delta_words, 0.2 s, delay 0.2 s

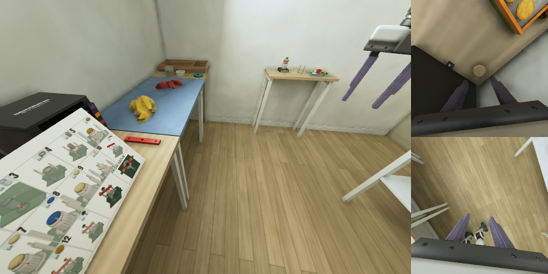R 453 182 370, 0 100 0, 74 0 -68, 58. L -746 419 290, -23 94 25, -74 0 -68, 68. Base. Head 0 41. Camera 499, 0 66 75, 100 0 0

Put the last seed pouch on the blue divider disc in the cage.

R right 0 L left 2 down 28 away 1
